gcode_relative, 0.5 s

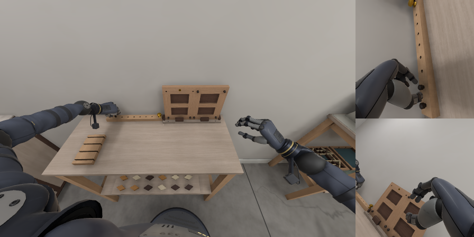R 477 -173 231, 47 73 -50, 27 42 87, 32, tips 15 24 124, 24 70 125, 6 70 126, -10 40 66, -22 39 60. L 591 546 48, 37 35 -86, -68 73 0, 11, tips 15 -29 124, 15 -65 126, 6 -44 74, -10 -41 66, -22 -39 60. Base. Head 12 47. Camera 128 17 617, 67 14 -73, 21 -98 0

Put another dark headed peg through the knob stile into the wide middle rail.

T1 G91 G1 X0.0 Y0.0 Z0.0 A0.0 B0.0 C0.0 S31.7
T2 G91 G1 X-0.4 Y-0.7 Z-7.8 A0.0 B0.0 C0.0 S10.5
